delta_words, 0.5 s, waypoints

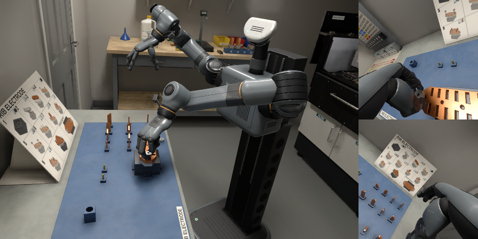R -128 344 1159, 0 100 0, -97 0 -23, 96, tips 17 -13 122, 29 106 123, 6 107 125, -18 107 121. L -59 526 769, 1 100 0, 64 0 77, 15, tips 19 -31 123, 25 -63 124, 6 -61 124, -13 -42 57. Base. Camera 650, 4 45 89, 100 -9 0

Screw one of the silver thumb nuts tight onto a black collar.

R down 1 ccw 1 L near 1 cw 19 close 14t499475491i499512496m500512495r500499500 B500500500
